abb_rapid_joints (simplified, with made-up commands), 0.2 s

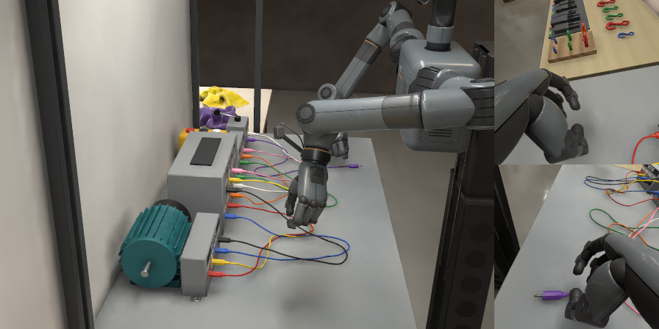R joints 45 108 -99 119 -41 44 90, 246 -295 44, -38 2 -92, 25 96 -9, 9, tips 17 28 107, 26 64 109, 6 44 75, -13 40 66. L joints 106 122 -116 123 -115 82 -42, 410 470 202, 37 -6 -93, 28 -94 17, 10, tips 17 -28 108, 26 -65 109, 6 -44 75, -13 -41 67. Torso joints 728. Base. Camera 388 1640 847, 9 -91 -40, -99 -11 1
T_ROB_R: MoveAbsJ [44.8,107.7,-99.4,118.9,-41.5,44.3,90.3], v10, fine, tool0;
T_ROB_R: g_MoveTo 9.4;
T_ROB_R: Set_thumb [16.9,28.0,107.4];
T_ROB_R: Set_index [25.5,64.2,108.8];
T_ROB_R: Set_middle [5.6,43.6,74.8];
T_ROB_R: Set_ring [-13.1,40.5,66.4];
T_ROB_L: MoveAbsJ [106.0,121.6,-116.1,123.2,-115.3,82.1,-41.8], v10, fine, tool0;
T_ROB_L: g_MoveTo 10.1;
T_ROB_L: Set_thumb [16.8,-27.7,107.5];
T_ROB_L: Set_index [25.6,-64.9,109.3];
T_ROB_L: Set_middle [5.6,-43.6,74.8];
T_ROB_L: Set_ring [-13.1,-40.6,66.5];
Set_torso [727.6];
Set_base [0.0,0.0,0.0];

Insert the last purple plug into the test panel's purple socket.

T_ROB_R: MoveAbsJ [42.7,106.8,-100.6,118.4,-40.8,42.0,87.2], v150, fine, tool0;
T_ROB_R: g_MoveTo 9.8;
T_ROB_R: Set_thumb [16.6,28.5,107.5];
T_ROB_R: Set_index [25.6,64.2,108.8];
T_ROB_R: Set_middle [5.6,43.7,74.8];
T_ROB_R: Set_ring [-13.2,40.5,66.5];
T_ROB_L: MoveAbsJ [106.0,121.6,-116.1,123.3,-115.3,82.1,-41.8], v10, fine, tool0;
T_ROB_L: g_MoveTo 10.2;
T_ROB_L: Set_thumb [16.8,-27.3,107.7];
T_ROB_L: Set_index [25.2,-64.8,109.3];
T_ROB_L: Set_middle [5.6,-43.5,75.3];
T_ROB_L: Set_ring [-13.3,-41.0,67.0];
Set_base [-0.1,0.0,0.0];
